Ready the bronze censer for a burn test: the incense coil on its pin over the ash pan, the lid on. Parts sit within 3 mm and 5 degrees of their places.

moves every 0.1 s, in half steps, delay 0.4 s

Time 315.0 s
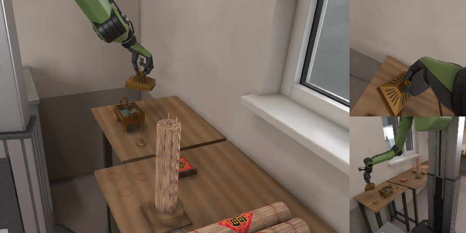C526 R469624602494600499596506526011t514534624i524561625m505561625r490543555e452558523

R483498447496534498500
R483498447497534497500
R484498450495534496500
R484500450495534496500
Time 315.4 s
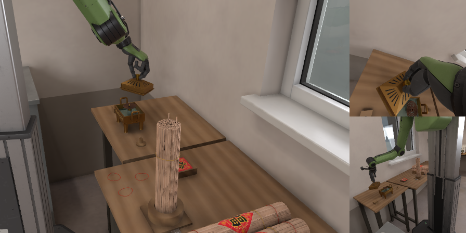C526 R467624590494600499600506500011t514534624i524561625m505561625r490543555e452559518

R486506451496534494500i497489496m501491496
R488514451496534494500
R491526464498532495500
R492534477500528496500
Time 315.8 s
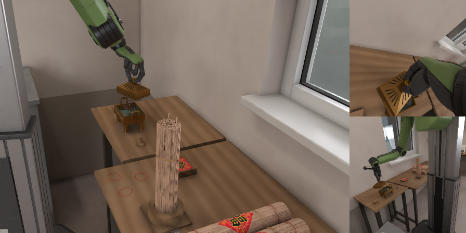C526 R463624579496600498596503474011t514534624i524561625m505561625r490543555e450560514

R495530491503520497500
R496522498503514499500
R498510499
R500502500500502500500
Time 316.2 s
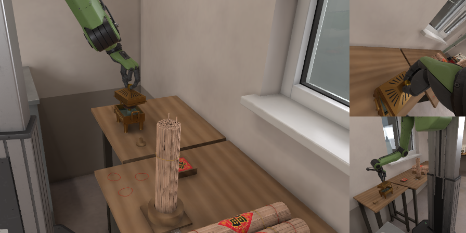C526 R461628569500600496587499451012t514534625i523561625m507561625r490543555e447562512

R500498500
hold
hold
Rt502519493m499492497
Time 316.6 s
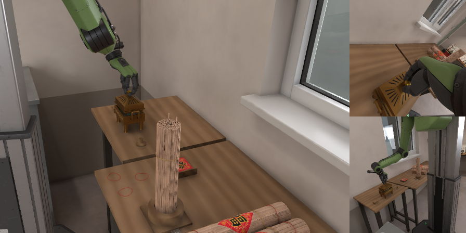C526 R461633568500600498581498441012t514534625i523561625m507561625r490543555e444564513

hold
R498496499
hold
hold
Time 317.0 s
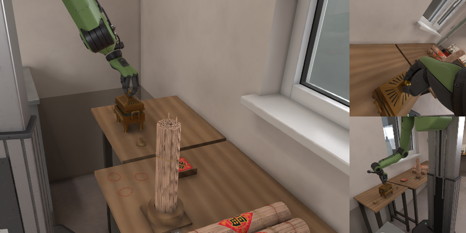C526 R461633568501600498581498441012t514534625i523561625m507561625r490543555e444564514

hold
R497500501502502501500
R497504501
R498506499503502499500
R498508499502502501500
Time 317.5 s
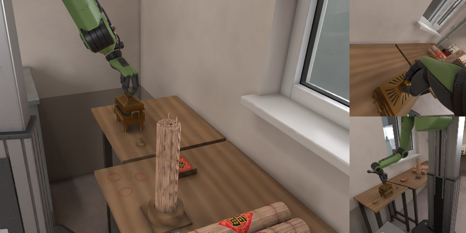C526 R461633568501600498581498441012t514534625i523561625m506561625r490543555e444564514

R498508499
R498506499
R498504499
R498506499
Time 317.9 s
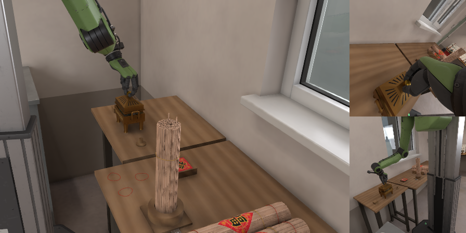C526 R461634568501600499580499440012t514534625i523561625m506561625r490543555e444564514

hold
R498500499500500500500
hold
hold
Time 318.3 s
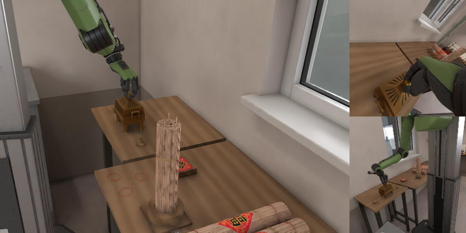C526 R461636568500600499580500440012t514534625i523561625m506561625r490543555e443564514

R497500501t501511497i499494498m500495498
Rt500501500i500499500m500499500
Rt500499500i500501500m500501500
Rt500498500i500503500m500503500
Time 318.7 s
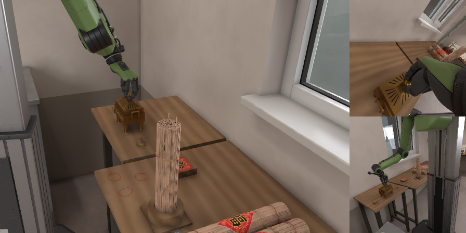C526 R461637568500600499580500440012t514534625i523561625m506561625r490543555e443564514

Rt500497500i500504500m500504500
Rt500494500i500505500m500506500r500499502
Rm500504500r500499505
Ri500501500m500501500r500499505
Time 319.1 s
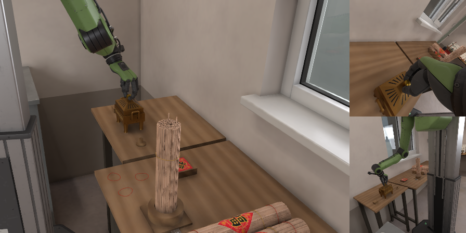C526 R460637568499600499580500439015t514532625i523562626m506562626r490543555e443564514

R500498500t501497500i500502500m500501500r500499505
R500488500500494500500t501490500i500509500m500509500r500499505
R500476500500488500500r500499505
R501464498499480502500
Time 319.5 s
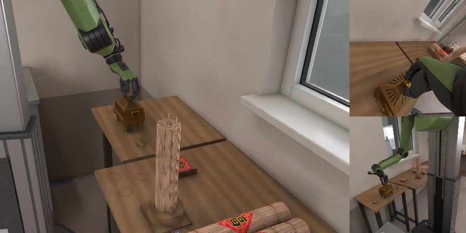C526 R460637568499600499580500439026t514527625i523567625m506568626r490542559e443564514

R501454498499474502500
R500448500500472500500
R498448499502472501500
R500454500500474500500
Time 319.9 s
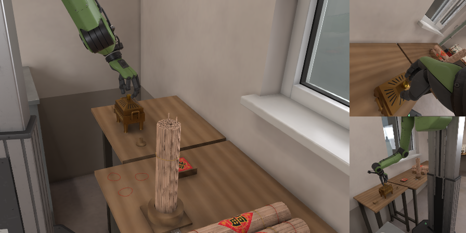C526 R460633568499600499583500445042t515518625i523575626m506575626r490541565e444564513

R500462500500478500500
R499472502500484500500
R500482500500490500500
R500490500
